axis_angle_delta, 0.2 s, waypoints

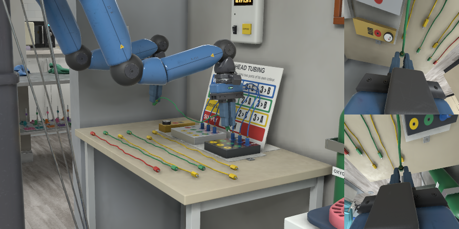R 517 -302 144, 0 -15 -99, 100 -6 0, 14. L 523 202 144, -1 14 -99, -100 -10 0, 14. Base. Camera -380 -1514 466, 49 85 -20, 87 -50 1

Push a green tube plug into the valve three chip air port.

right position: 0.5 -0.2 1.2; rotation: 0.62 -0.04 -0.79 9.4; gripper: 0.0
left position: 0.4 -1.2 1.2; rotation: -0.62 -0.09 0.78 9.1; gripper: 0.0
base: 0.0 0.0 0.0
